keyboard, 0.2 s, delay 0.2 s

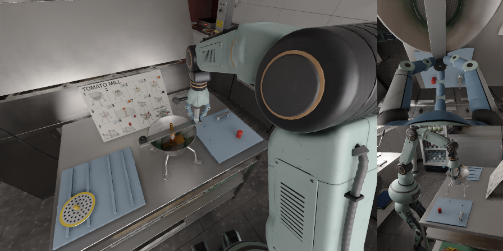R 36 421 461, 0 100 -1, 10 1 99, 20, tips 0 -18 146, 16 6 146, -15 11 146. Base. Camera 632, 0 71 70, 100 0 0

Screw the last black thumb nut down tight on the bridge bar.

> e24 x15 index 0 1 0
